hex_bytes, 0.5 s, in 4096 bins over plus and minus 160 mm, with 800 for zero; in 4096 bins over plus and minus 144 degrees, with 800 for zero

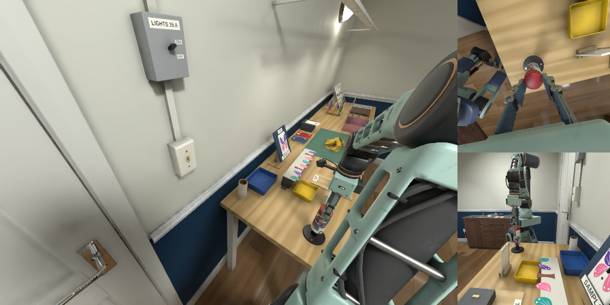R 372 509 380, 0 100 0, 64 0 77, 42. Base. Camera 687, 0 55 83, 100 0 0

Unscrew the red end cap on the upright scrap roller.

8018017FD7FC8034E0C4D800800800
